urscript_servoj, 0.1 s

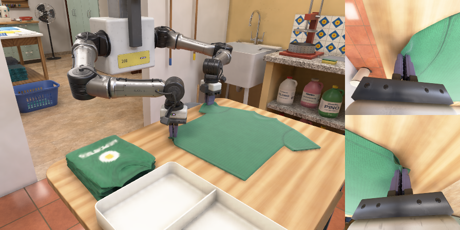R joints 76 34 -80 81 79 -90 96, 610 -210 25, 0 0 -100, -77 -64 0, 4. L joints 78 34 -85 102 79 -90 -33, 513 129 31, 0 0 -100, 98 -18 0, 4. Torso joints 239. Base. Camera 1205 -800 482, -65 64 -42, 69 72 1
servoj([1.3304, 0.5982, -1.3995, 1.4051, 1.3711, -1.5676, 1.6693]) # right
rq_move(244) # right
servoj([1.3529, 0.5927, -1.4833, 1.7808, 1.3862, -1.5753, -0.5695]) # left
rq_move(243) # left
set_torso([0.239])
set_base([0.000, 0.000, 0.0000])

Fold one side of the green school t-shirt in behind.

servoj([1.3187, 0.6342, -1.3939, 1.4934, 1.3704, -1.5778, 1.7194]) # right
rq_move(238) # right
servoj([1.3458, 0.6138, -1.4818, 1.8492, 1.3847, -1.5838, -0.5227]) # left
rq_move(238) # left
